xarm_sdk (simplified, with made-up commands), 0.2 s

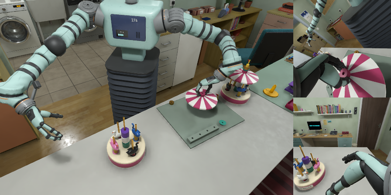R 644 -120 201, -35 62 -70, 88 47 -2, 81, tips 13 -10 103, 18 89 104, 3 90 105. L 251 437 140, 0 1 -100, -30 95 1, 21, tips 13 -23 104, 20 -56 105, 6 -57 105. Base. Camera 1002 263 711, -75 -12 -65, -18 98 2
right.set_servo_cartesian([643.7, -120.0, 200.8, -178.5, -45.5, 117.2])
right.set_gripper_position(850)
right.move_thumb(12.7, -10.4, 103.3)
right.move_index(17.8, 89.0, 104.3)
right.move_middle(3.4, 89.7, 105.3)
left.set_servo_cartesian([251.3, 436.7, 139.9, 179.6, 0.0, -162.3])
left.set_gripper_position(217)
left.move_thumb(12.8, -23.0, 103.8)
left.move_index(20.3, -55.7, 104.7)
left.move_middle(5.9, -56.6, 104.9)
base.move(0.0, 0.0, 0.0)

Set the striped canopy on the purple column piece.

right.set_servo_cartesian([644.2, -119.8, 200.4, -178.5, -45.5, 117.2])
right.move_thumb(12.6, -10.3, 103.3)
right.move_middle(3.4, 89.6, 105.3)
left.set_servo_cartesian([277.8, 410.2, 177.1, 180.0, 0.1, -162.6])
left.set_gripper_position(61)
left.move_thumb(14.0, -31.7, 101.4)
left.move_index(19.3, -52.1, 103.9)
left.move_middle(5.6, -51.6, 103.1)
